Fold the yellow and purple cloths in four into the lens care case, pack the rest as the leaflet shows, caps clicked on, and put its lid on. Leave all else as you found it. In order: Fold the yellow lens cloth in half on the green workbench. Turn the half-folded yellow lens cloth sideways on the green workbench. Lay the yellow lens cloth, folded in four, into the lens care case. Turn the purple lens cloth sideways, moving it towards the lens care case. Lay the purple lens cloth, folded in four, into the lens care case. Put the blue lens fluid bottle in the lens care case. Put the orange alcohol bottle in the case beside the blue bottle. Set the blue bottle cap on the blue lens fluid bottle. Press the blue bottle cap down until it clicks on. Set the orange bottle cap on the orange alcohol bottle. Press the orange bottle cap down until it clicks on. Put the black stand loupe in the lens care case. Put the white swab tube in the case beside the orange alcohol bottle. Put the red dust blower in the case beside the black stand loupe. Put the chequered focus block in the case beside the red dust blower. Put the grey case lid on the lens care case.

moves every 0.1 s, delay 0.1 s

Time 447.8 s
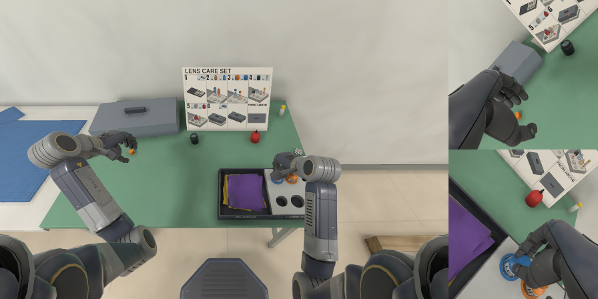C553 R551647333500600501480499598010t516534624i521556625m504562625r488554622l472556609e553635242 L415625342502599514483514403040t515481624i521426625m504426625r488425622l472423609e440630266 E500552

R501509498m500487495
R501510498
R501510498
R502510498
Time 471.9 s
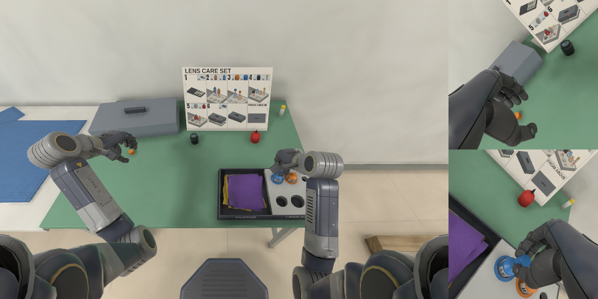C553 R552641333500600500487500599011t516534624i521558625m503562626r487553621l472555609e554635245 L415625341502599514483514403040t515481624i521426625m504426625r488425622l472423609e440630266 E500552

R500496500
R500497499
hold
hold
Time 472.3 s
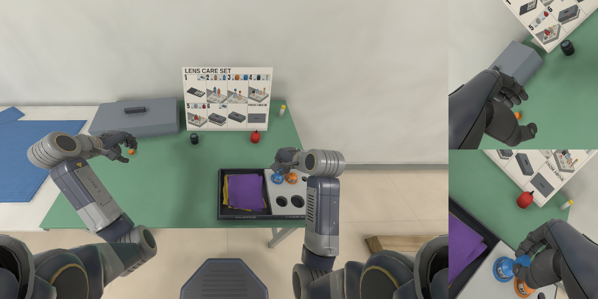C553 R552640333500600500487500599011t516534624i521558625m503562626r487553621l472555609e554635246 L415625341502599514483514403040t515481624i521426625m504426625r488425622l472423609e440630266 E500552

R501500499
hold
R500500499
R500501498501500500500
R500502498502499499500
R500503498503500498500t500517494m501489495
R499503497504500498500
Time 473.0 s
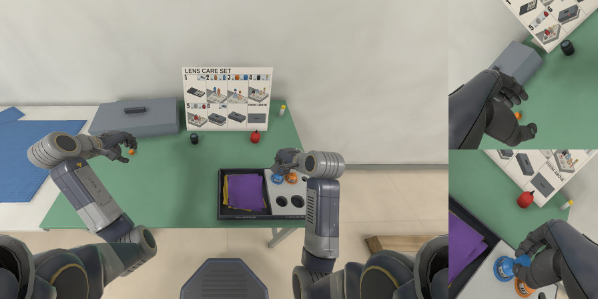C553 R552641333500600501486499599011t516534624i521558625m503562626r487553621l472555609e553635245 L415625341502599514483514403040t515481624i521426625m504426625r488425622l472423609e440630266 E500552

R499503497504500499500
R500503498503500499500
R500503498503500498500
R499503498
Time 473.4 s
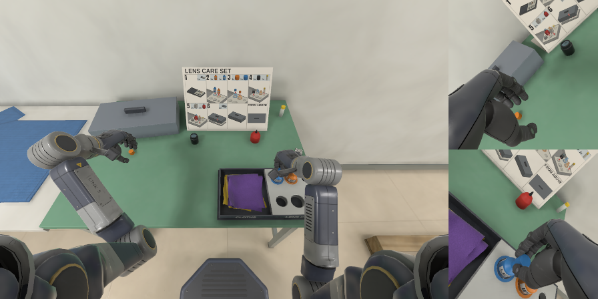C553 R552642333503600507486494599011t515534624i521558625m503562626r487553621l472555609e552635240 L415625341502599514483514403040t515481624i521426625m504426625r488425622l472423609e440630266 E500552

R499502498502500499500
hold
hold
hold
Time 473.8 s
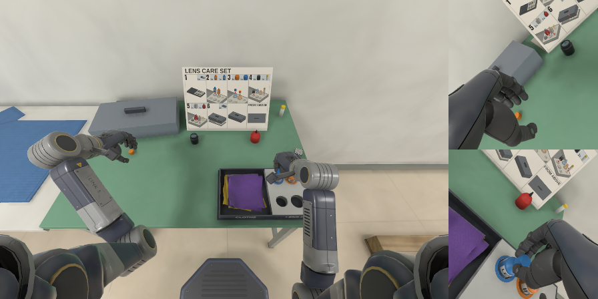C553 R551643333505599509486491599011t515534624i521558625m503562626r487553621l472555609e551635237 L415625341502599514483514403040t515481624i521426625m504426625r488425622l472423609e440630266 E500552

hold
R501500499
hold
R500501499
R500501499
R500501499
R500502499i499495498m501488494
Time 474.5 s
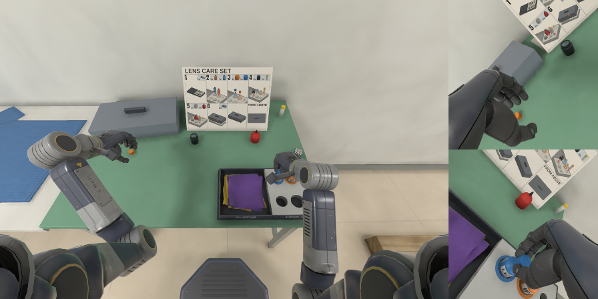C553 R551644333505599509486491599010t515534624i521555624m503562626r487553621l472555609e551635236 L415625341502599514483514403040t515481624i521426625m504426625r488425622l472423609e440630266 E500552

hold
R501502499
R501503499
R501504499
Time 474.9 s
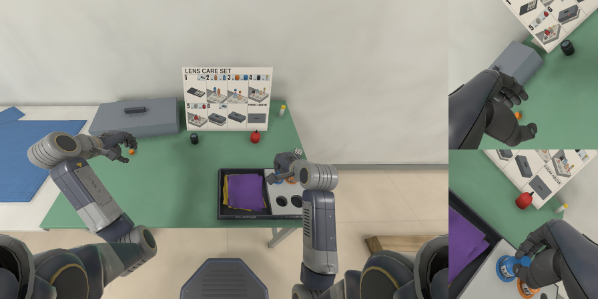C553 R551644333505599510486491599010t515534624i521555624m503562625r487553621l472555609e551635236 L415625342502599514483514403040t515481624i521426625m504426625r488425622l472423609e440630266 E500552

hold
R501500499500500500500
hold
hold
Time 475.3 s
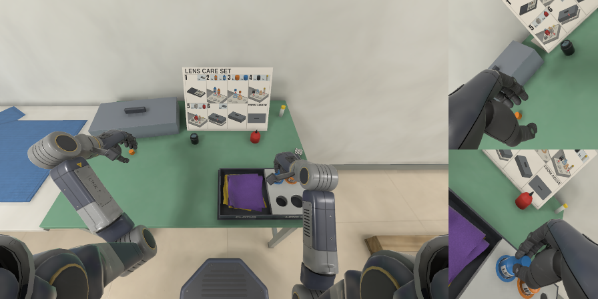C553 R551644333505599510486491599010t515534624i521555624m503562625r487553621l472555609e551635236 L415625342502599514483514403040t515481624i521426625m504426625r488425622l472423609e440630266 E500552

R500500499
hold
hold
Rt500516495i500496499m502489496
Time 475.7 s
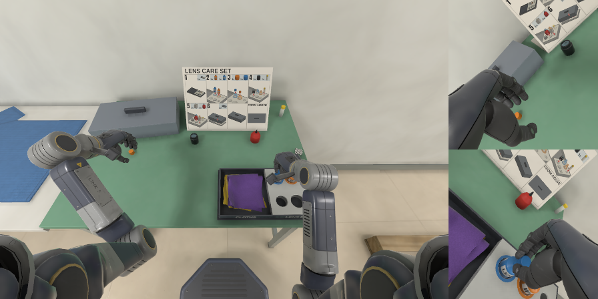C553 R551644333505599510486491599010t515534624i521555624m503562625r487553621l472555609e551635236 L415625342502599514483514403040t515481624i521426625m504426625r488425622l472423609e440630266 E500552

R501499499499500501500t500514495m502490496
Rt499513496i500497499
R500499500499500501500t499512496m501490496
R500498500498500502500t499511497
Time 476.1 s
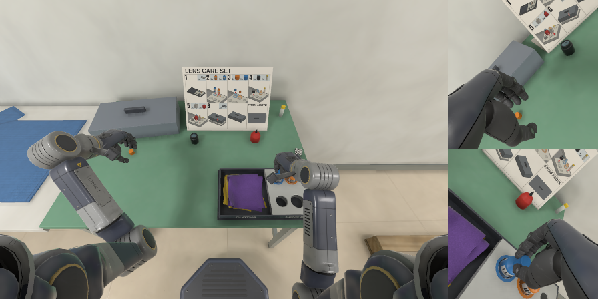C553 R551644333504600509486492599010t515534624i521556625m504562626r487553621l472555609e551635237 L415625342502599514483514403040t515481624i521426625m504426625r488425622l472423609e440630266 E500552

R500498500497500502500i499498500
R499499500497500502500
R499500500498500501500m501489495
R500500499
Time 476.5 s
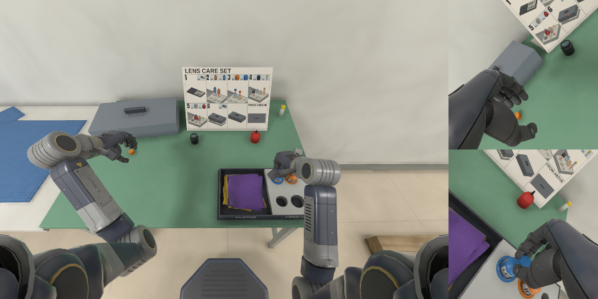C553 R551644333501600505487495599011t515533624i521555625m504562626r487553621l472555609e552635240 L415625341502599514483514403040t515481624i521426625m504426625r488425622l472423609e440630266 E500552

hold
Rt501511497i500499499m500490496
hold
hold
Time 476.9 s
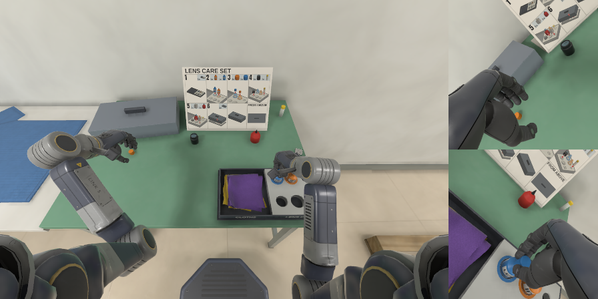C553 R551644333501600504486496599011t515533624i521555625m504562626r487553621l472555609e552635240 L415625341502599514483514403040t515481624i521426625m504426625r488425622l472423609e440630266 E500552

hold
hold
R500500499
R500501499
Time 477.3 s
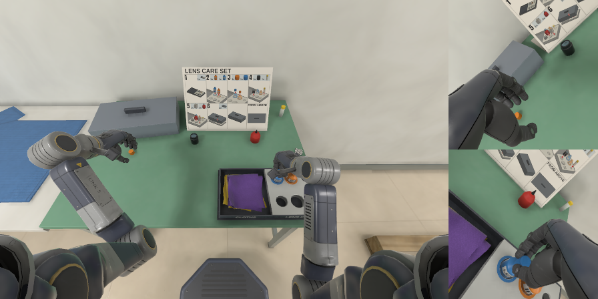C553 R551644333501600504487496599011t515533624i521556625m503562626r487553621l472555609e552635240 L415625341502599514483514403040t515481624i521426625m504426625r488425622l472423609e440630266 E500552

hold
R501501499
R501502499
hold
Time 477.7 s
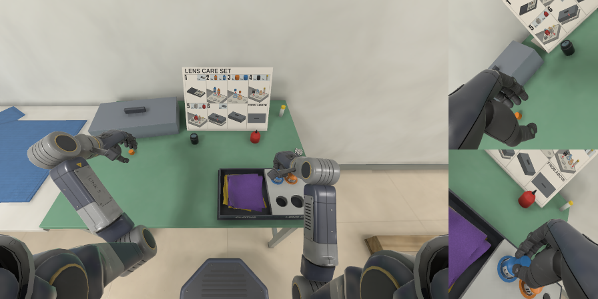C553 R551645333501600504487496599011t515533624i521556625m503562626r487553621l472555609e552635240 L415625341502599514483514403040t515481624i521426625m504426625r488425622l472423609e440630266 E500552

R500501499
R500501499
R500501499
R500501499
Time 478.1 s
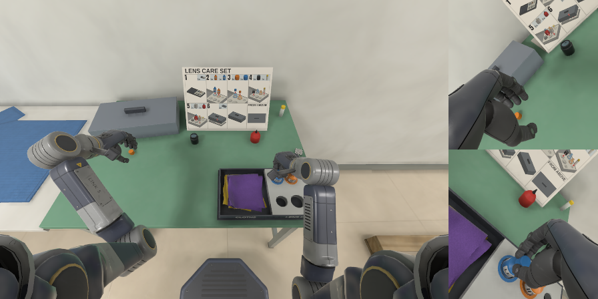C553 R551645333501600504487496599011t515533624i521556625m503562626r487553621l472555609e552635240 L415625341502599514483514403040t515481624i521426625m504426625r488425622l472423609e440630266 E500552

R500501499
R500501499
R500501499
R501501499
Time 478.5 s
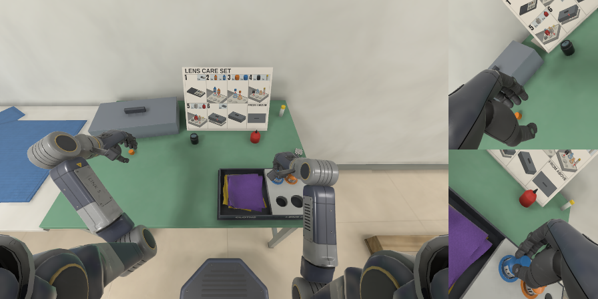C553 R551646333501600504487496599011t515533624i521556625m503562626r487553621l472555609e552635239 L415625341502599514483514403040t515481624i521426625m504426625r488425622l472423609e440630266 E500552

R501501499
R500501499t499510497
R500501499
R500501499
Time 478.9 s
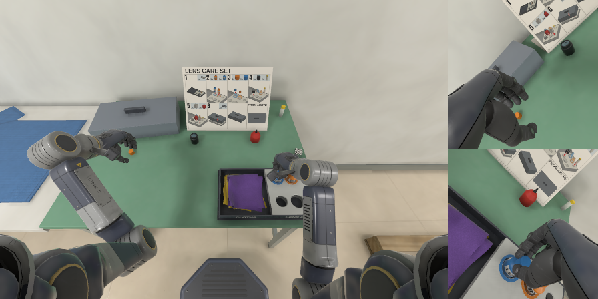C553 R551646333501600504487496599011t515533624i521556625m503562626r487553621l472555609e552635239 L415625341502599514483514403040t515481624i521426625m504426625r488425622l472423609e440630266 E500552

R500501499
R500501499
R501502499
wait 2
R500500499
hold
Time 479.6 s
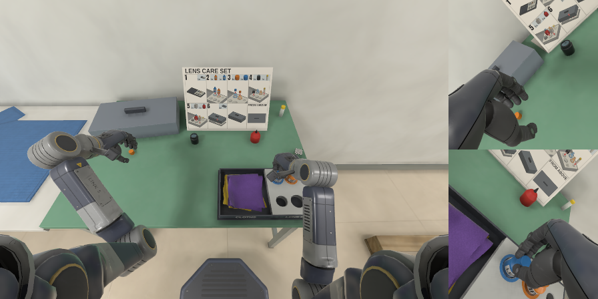C553 R551647333501600504487496599011t515533624i521556625m503562626r487553621l472555609e552635239 L415625342502599514483514403040t515481624i521426625m504426625r488425622l472423609e440630266 E500552

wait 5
R501501499
R501502499
R500503499
R500503499
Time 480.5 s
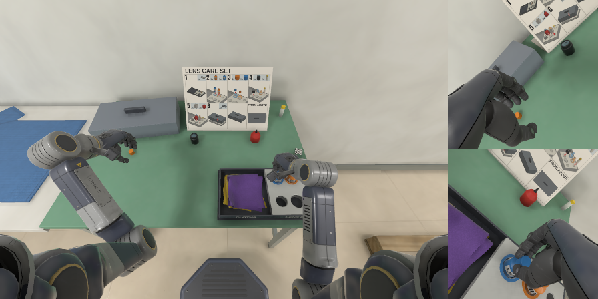C553 R551647333501600505486496599011t515533624i521556625m503562626r487553621l472555609e552635239 L415625342502599514483514403040t515481624i521426625m504426625r488425622l472423609e440630266 E500552

R501504499
hold
R501505499
hold
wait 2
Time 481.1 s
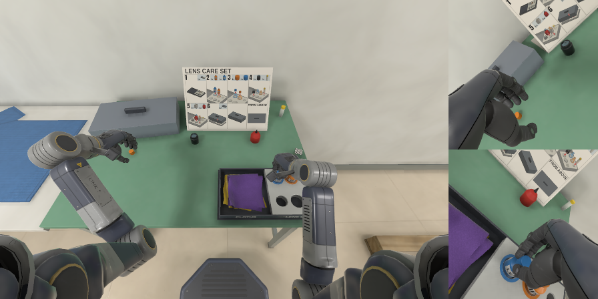C553 R551647333501600505486495599011t515533624i521556624m503561625r487553621l472555609e552635239 L415625342502599514483514403040t515481624i521426625m504426625r488425622l472423609e440630267 E500552

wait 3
R501505499
R501506499
hold
R501507498
hold
R501507498
R501508498
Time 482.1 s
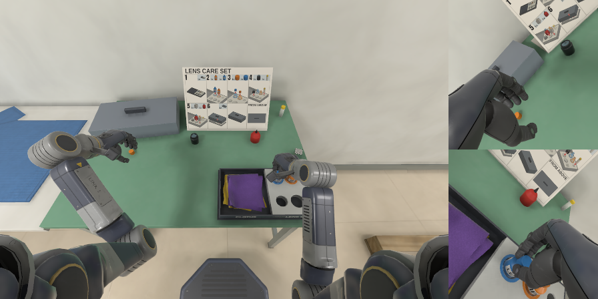C553 R551647333501600505486495599011t515533624i521556624m503561625r487553621l472555609e552635238 L415625342502599514483514403040t515481624i521426625m504426625r488425622l472423609e440630267 E500552

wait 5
R500505498t498511496m501492497
R500504498
hold
R501502499
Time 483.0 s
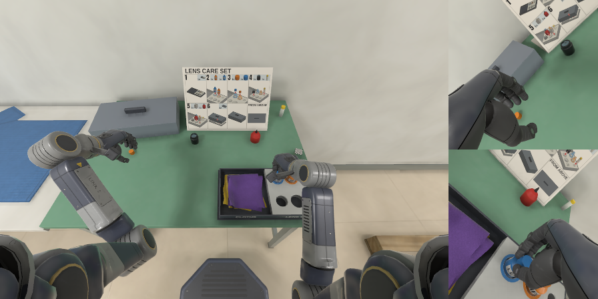C553 R551648333501600505487495599011t515533624i521556624m503562625r487553621l472555609e552635238 L415625342502599514483514403040t515481624i521426625m504426625r488425622l472423609e440630267 E500552

hold
R501501499
R501500498t499511497m501490497
R500499499
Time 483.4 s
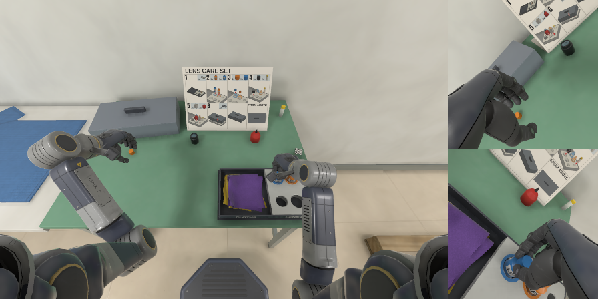C553 R551648333501600504486496599011t515533624i521556625m503562625r487553621l472555609e552635238 L415625342502599514483514403040t515481624i521426625m504426625r488425622l472423609e440630266 E500552

R500499499
R500498499
R501497499t499507498i500500501m501492497
hold
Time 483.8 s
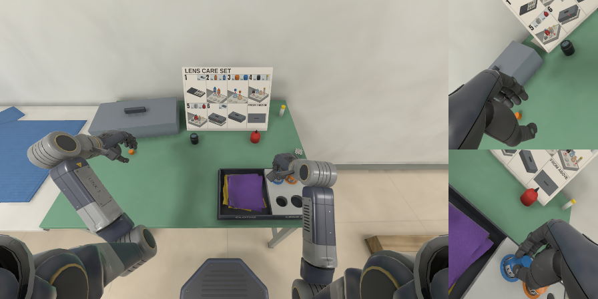C553 R551647333501600504487496599011t515533624i521556625m504562626r487553621l472555609e552635238 L415625341502599514483514403040t515481624i521426625m504426625r488425622l472423609e440630266 E500552

R500498499
R500499499i500499499
hold
hold
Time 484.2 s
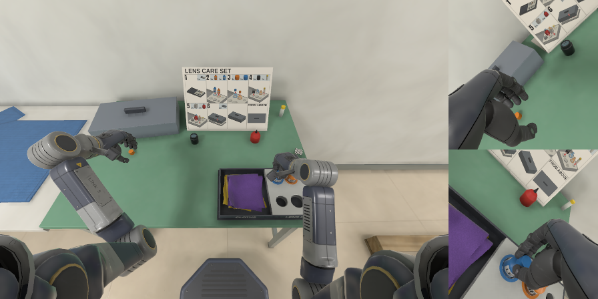C553 R551646333501600504487496599012t515532624i521556625m504562626r487553621l472555609e552635239 L415625341502599514483514403040t515481624i521426625m504426625r488425622l472423609e440630266 E500552

hold
R500501499
R500502499
hold
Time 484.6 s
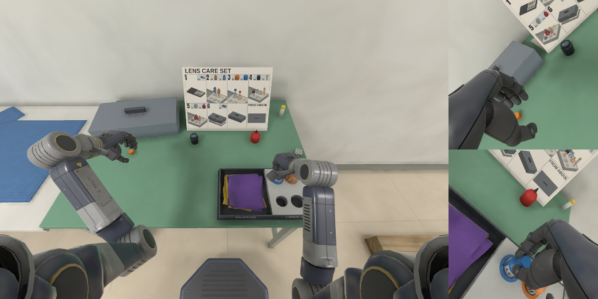C553 R551647333501600504487496599012t515532624i521556625m504562626r487553621l472555609e552635239 L415625341502599514483514403040t515481624i521426625m504426625r488425622l472423609e440630266 E500552

hold
hold
Rt500504499m500496498
Rt501500500m500499500
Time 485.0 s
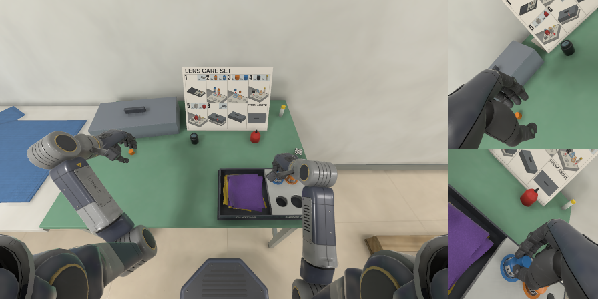C553 R551647333501600504487496599012t515532624i521556625m504562626r487553621l472555609e552635238 L415625341502599514483514403040t515481624i521426625m504426625r488425622l472423609e440630266 E500552

Rt500499500i500502500m500502500r500502500l500502500
Rt500497500i500503500m500503500r500503500l500503500
Rt499496500i500505500m500504500r500505500l500505500
Rt500493500i500510501m500507500r500511500l500509500
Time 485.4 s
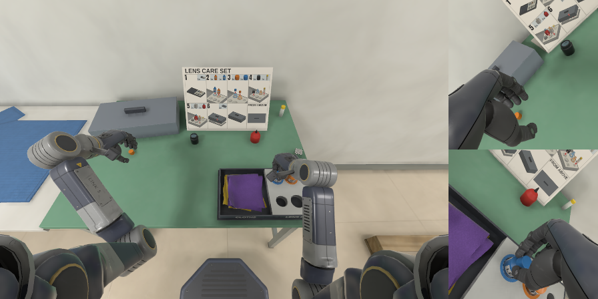C553 R551647333501600504487496599016t515530624i521558625m504564626r487555621l472557609e552635238 L415625341502599514483514403040t515481624i521426625m504426625r488425622l472423609e440630266 E500552

Rt500491500i500513501m500509500r500516500l500515500
Ri500511500m500507499l500512500
Rt500496500r500509500l501510500
hold
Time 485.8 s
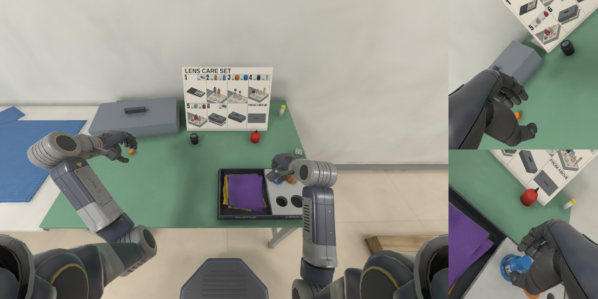C553 R551647333501600504487496599036t515521624i521571625m504573626r487571621l472572609e552635238 L415625341502599514483514403040t515481624i521426625m504426625r488425622l472423609e440630266 E500552

Ri500501500
Rl500501500
Rm500499500
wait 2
R501495499
R501489499
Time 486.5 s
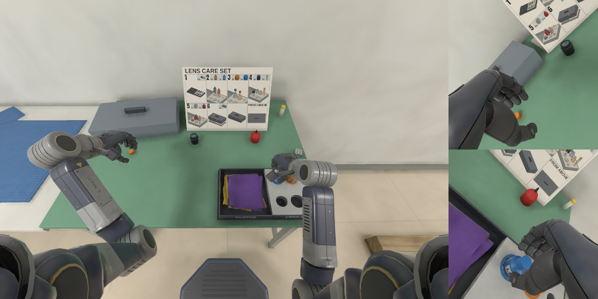C553 R551647333501600504486496599038t515520624i521573625m504573625r487574621l473575609e552635238 L415625341502599514483514403040t515481624i521426625m504426625r488425622l472423609e440630266 E500552

R501486499500500501500
R500487499502499502500
R501490498506498503500
R502494497508498505500
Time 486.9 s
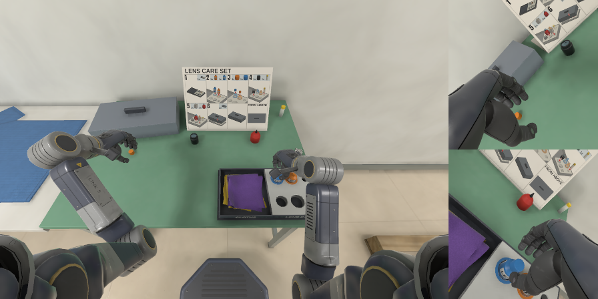C553 R551641333499600507485493599038t515520624i521573625m504573625r487574621l473575609e552635241 L415625341502599514483514403040t515481624i521426625m504426625r488425622l472423609e440630266 E500552

R503496497510498506500
R504497498510497506500
R505497498510497505500
R505498499509498505500
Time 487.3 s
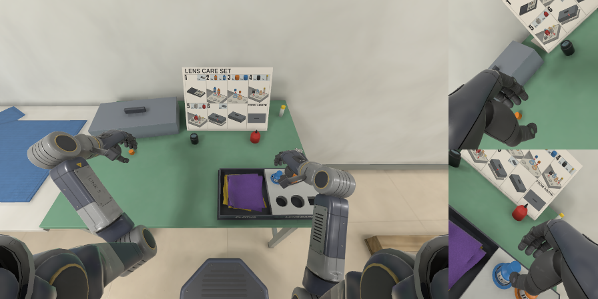C553 R552640333490597521483478596038t515520624i521573625m504573625r487574621l473575609e550635234 L415625341502599514483514403040t515481624i521426625m504426625r488425622l472423609e440630266 E500552

R503500499507498504500
R503501498505499503500
hold
R501500499501500501500
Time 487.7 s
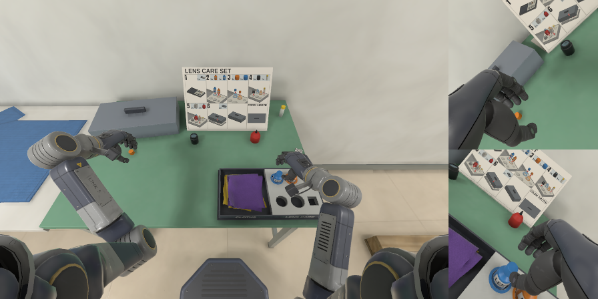C553 R553639333484594530482467593038t515520624i521573625m504573625r487574621l473575609e547634228 L415625342502599514483514403040t515481624i521426625m504426625r488425622l472423609e440630266 E500552

hold
hold
Ri500501500
Rt515506500i501511501m500505501r500501500
Rt541527493i502533497m500522503r499513502l499504499
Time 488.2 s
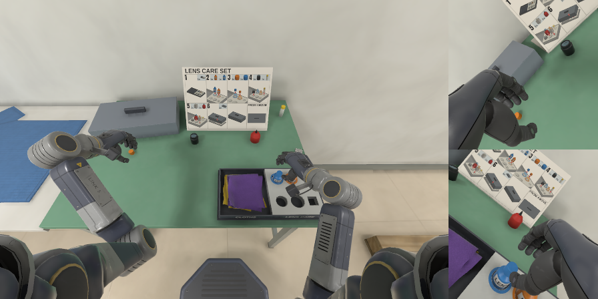C553 R553639333484594530482467593038t515520624i521573625m504573625r487574621l473575609e547634228 L415625342502599514483514403040t515481624i521426625m504426625r488425622l472423609e440630266 E500552

Rt551547477i504554484m500556495r498538498l494518496
R500499499t537562461i504553477m501569480r496555488l490534487
Rt502562454i504537476m501554476r496554476l490536483
Rt488540470r497534478l494526484
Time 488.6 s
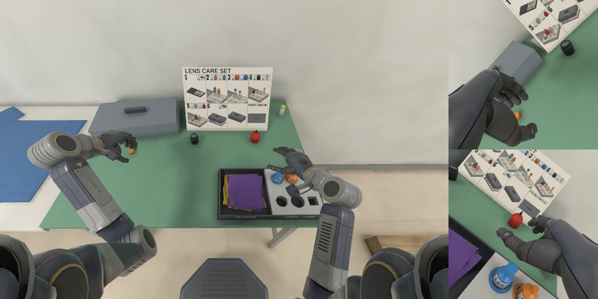C553 R553639333484594530482467593041t571584589i526636605m504644612r484629612l463607599e547634228 L415625342502599514483514403040t515481624i521426625m504426625r488425622l472423609e440630266 E500552

Rt492516486i500503496m500504497r499510492l498511491
Rt498500500i496489510m500492507l499506494
Rt499485510i491460526m499452521r501475516l500495503
Rt488472514i492429526m500410501r504426512l505460515
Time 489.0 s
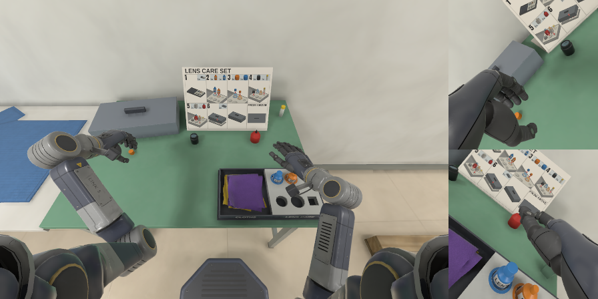C553 R553639333484594530482467593020t560597580i522628612m504636617r483635607l461619589e547634228 L415625342502599514483514403040t515481624i521426625m504426625r488425622l472423609e440630266 E500552

Rt475460508i496422514m502408464r507406476l514426497
Rt467459496i498449502m503443453r506429450l515431470
Rt475470495r504472453l505459461
Rt486484494i500491498l504489471
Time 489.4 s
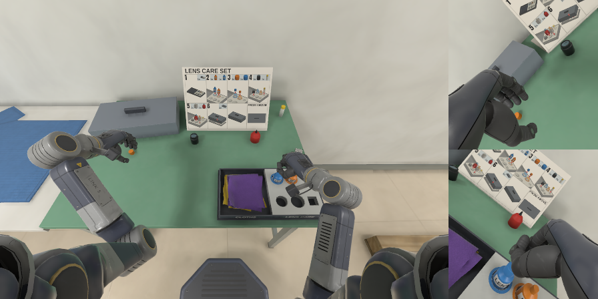C553 R553639333484594530482467593000t529551585i517554626m506544581r490540573l474539572e547634228 L415625342502599514483514403040t515481624i521426625m504426625r488425622l472423609e440630266 E500552

Rt494494496m500499494r500500494l504499489
Rt497497497m500500495r500500498l502500495
R500501499i500497499m500500496
R500502499
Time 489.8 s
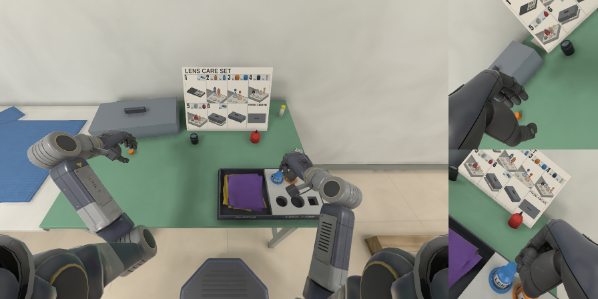C553 R553640333484594530482467593000t522544581i517548625m506544575r490540567l478538560e547634228 L415625342502599514483514403040t515481624i521426625m504426625r488425622l472423609e440630266 E500552

R500502499
R500503499
R500504499
R500504499500500499500
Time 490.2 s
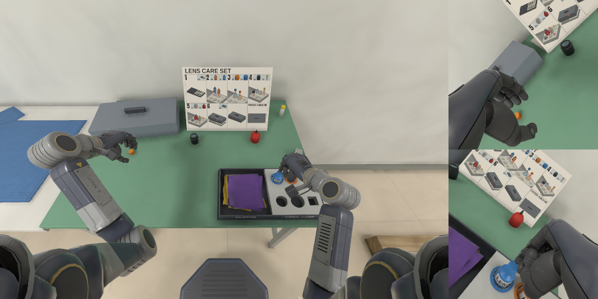C553 R553641333484594530482467593000t522544581i517547624m506544575r490540566l478538560e547634227 L415625342502599514483514403040t515481624i521426625m504426625r488425622l472423609e440630266 E500552

R500504499
R500503499
R500502499
R500502499
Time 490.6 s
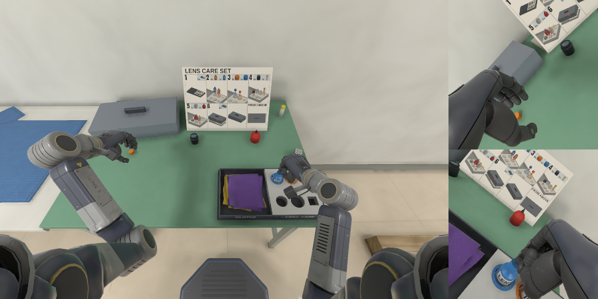C553 R553643333485594530482467593000t522544581i517547624m506543575r490540566l478538560e546634227 L415625342502599514483514403040t515481624i521426625m504426625r488425622l472423609e440630266 E500552

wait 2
Ri500501500
hold
R501501499i500502501
hold
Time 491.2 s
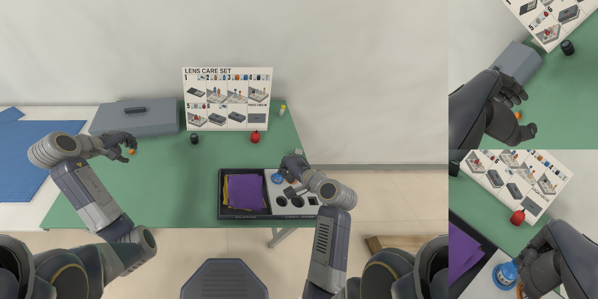C553 R553643333485594530482467593000t522544581i518546624m506543575r490540566l478538560e546633226 L415625342502599514483514403040t515481624i521426625m504426625r488425622l472423609e440630266 E500552

hold
R501502499
R501503499i499502501
R500504499
